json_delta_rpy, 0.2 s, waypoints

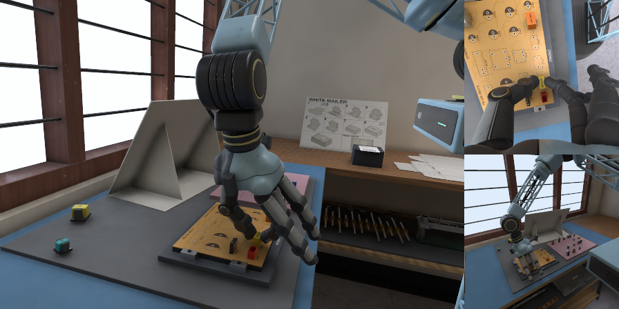R 469 319 65, -13 -28 -95, -98 17 8, 8, tips 0 -16 175, 30 95 177, 0 15 177, -30 106 172. Base. Camera 346 827 330, 33 -92 -23, -94 -35 6

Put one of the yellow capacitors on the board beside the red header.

{"arm": {"position": {"x": 0.0, "y": 0.2, "z": -4.1}, "grip": 0.00, "thumb": {"thumb_x": 0.0, "thumb_y": 8.5, "thumb_z": -3.1}, "index": {"index_x": 0.0, "index_y": -0.1, "index_z": 0.1}, "middle": {"middle_x": 0.0, "middle_y": -10.1, "middle_z": -4.0}, "ring": {"ring_x": 0.0, "ring_y": 2.8, "ring_z": -2.0}}, "base": {"forward": 0.1, "left": 0.0, "turn_left": 0.0}}
